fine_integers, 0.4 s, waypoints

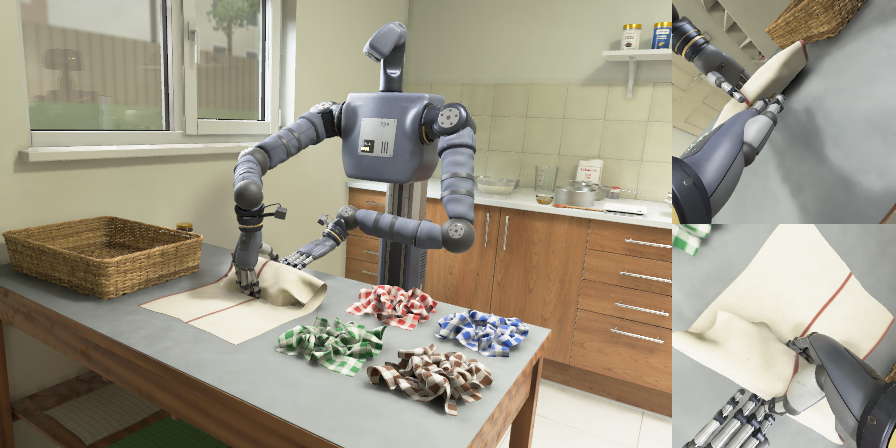R 543 -59 56, -68 1 -74, 74 0 -68, 91, tips 15 0 125, 21 107 124, 4 106 125, -13 105 121, -28 100 105. L 399 -50 6, 16 -6 -99, -92 34 -17, 30, tips 56 -103 74, 27 -143 97, 5 -154 102, -18 -145 98, -40 -122 85. Base. Camera 1492 786 463, -81 -55 -21, -56 82 4
54293,-5886,5575,-17872,-17840,6900,9142,1487,7,12457,2132,10717,12368,376,10581,12466,-1282,10451,12085,-2783,9979,10478,39887,-4969,593,-17342,24916,-2147,2988,5583,-10348,7418,2681,-14310,9673,452,-15363,10178,-1763,-14499,9757,-3969,-12234,8532,0,0,0

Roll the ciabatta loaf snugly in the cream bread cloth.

54170,-5922,5456,-17814,-17787,6965,9600,1318,-2341,11724,2093,11775,11674,399,11750,11905,-1283,11699,11578,-2783,11261,9599,39804,-4989,605,-17342,24916,-2147,2871,5585,-10378,7457,2676,-14312,9668,449,-15302,10232,-1756,-14497,9761,-4025,-12160,8598,1,0,-7
